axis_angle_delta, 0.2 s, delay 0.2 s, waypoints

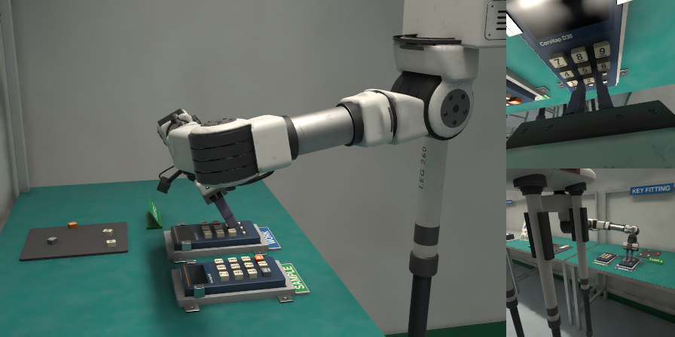R 484 -320 51, -46 6 -88, -12 -99 0, 20. Base. Camera 844 863 508, -32 -91 -27, -94 33 0

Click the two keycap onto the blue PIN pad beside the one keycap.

position: -0.2 0.1 0.8
base: 0.1 0.0 0.0
